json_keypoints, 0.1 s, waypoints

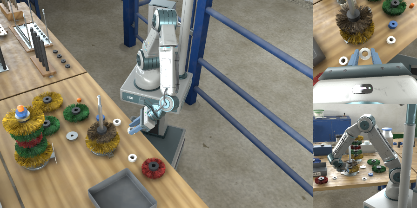R 493 65 892, 22 -67 -71, -95 -32 1, 36. Base. Camera 1478 436 1944, -73 -20 -65, -30 95 5
{"arm": {"points": [467.2, 146.1, 976.9, 519.8, 74.4, 891.7, 467.0, 56.5, 892.4]}, "base": [0.0, 0.0, 0.000]}

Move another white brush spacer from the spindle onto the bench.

{"arm": {"points": [461.7, 150.9, 908.7, 511.7, 79.0, 823.5, 468.6, 63.3, 823.7]}, "base": [0.6, 0.0, 0.000]}
